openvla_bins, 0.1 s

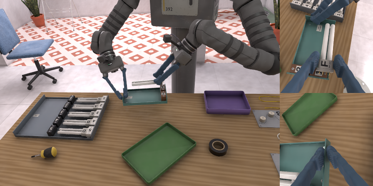R -70 12 890, 36 93 -7, -93 36 5, 3. L 76 -63 894, -61 65 46, 0 -58 81, 31. Camera 624, -9 -80 -59

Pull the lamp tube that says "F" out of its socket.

129 136 134 128 130 126 0 131 141 117 127 123 125 44
